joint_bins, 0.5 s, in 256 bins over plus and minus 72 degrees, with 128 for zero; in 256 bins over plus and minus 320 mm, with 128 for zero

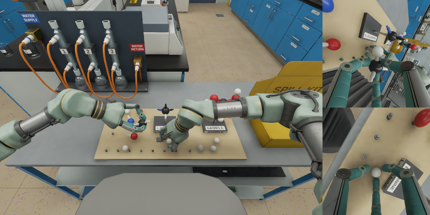R joints 75 29 -101 112 -137 74 -116, 439 -35 791, 13 26 -96, 99 6 15, 33, tips 0 -25 146, 21 12 147, -21 12 147. L joints 48 49 -56 117 -106 62 -4, 447 77 910, 12 -79 -60, 75 -32 58, 26, tips 0 19 144, 17 -13 145, -20 -11 145. Torso joints 352. Base. Head 0 48. Camera 104 1 1385, 67 0 -75, 0 -100 0

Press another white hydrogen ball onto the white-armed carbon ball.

128 128 128 128 128 128 128 10 128 131 128 124 126 128 132 126 128 128 128 128 128 128 128 128 20 128 128 128 128 128 128 128 128 128 128 128 128 128 128 128
